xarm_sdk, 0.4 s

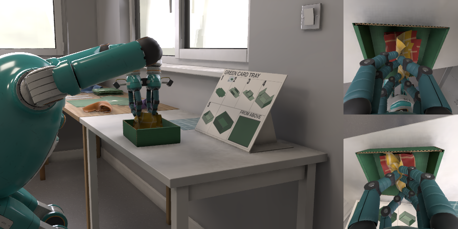R 459 23 108, 6 -14 -99, 2 99 -14, 0, tips 0 -10 145, 12 4 145, -12 3 147. L 525 22 108, -6 -15 -99, -2 -99 15, 0, tips 0 1 145, 12 -13 144, -12 -8 148. Base. Camera 28 -1478 365, 35 92 -17, 93 -36 -1
right.set_servo_cartesian([458.7, 22.8, 107.9, -171.8, 3.6, 179.5])
right.set_gripper_position(0)
right.move_thumb(0.0, -9.5, 145.5)
right.move_index(11.5, 3.8, 145.2)
right.move_middle(-11.5, 3.3, 147.0)
left.set_servo_cartesian([525.3, 22.3, 108.4, 171.1, 3.4, -1.8])
left.set_gripper_position(0)
left.move_thumb(0.0, 1.3, 145.0)
left.move_index(11.5, -13.2, 144.4)
left.move_middle(-11.5, -7.6, 148.4)
base.move(0.0, 0.0, 0.0)

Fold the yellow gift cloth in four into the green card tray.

right.set_servo_cartesian([459.2, 7.5, 139.7, -174.9, 3.5, 179.3])
right.move_thumb(0.0, 2.4, 139.9)
right.move_index(11.5, -2.5, 142.3)
right.move_middle(-11.5, -7.7, 142.0)
left.set_servo_cartesian([524.4, 6.5, 140.5, 174.6, 3.5, -1.6])
left.move_thumb(0.0, -9.2, 139.7)
left.move_index(11.5, -11.4, 143.6)
left.move_middle(-11.5, 8.4, 141.4)
base.move(0.0, 0.2, 0.0)
